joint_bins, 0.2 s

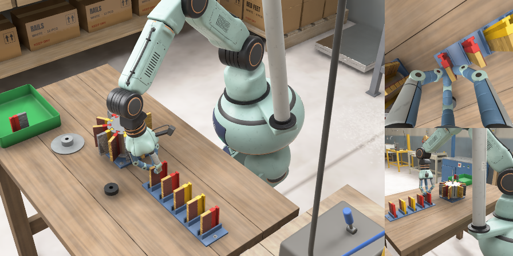R joints -38 30 92 2 63 -17, 341 322 83, -26 -2 -97, 57 81 -16, 7, tips 0 -12 144, 14 8 147, -7 0 144. Torso joints 203. Base. Camera 528 1509 1120, -20 -78 -60, -97 25 0

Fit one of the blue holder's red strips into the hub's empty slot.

128 128 128 128 128 128 0 128 128 129 128 128 128 128 128 128 128 128 128 128
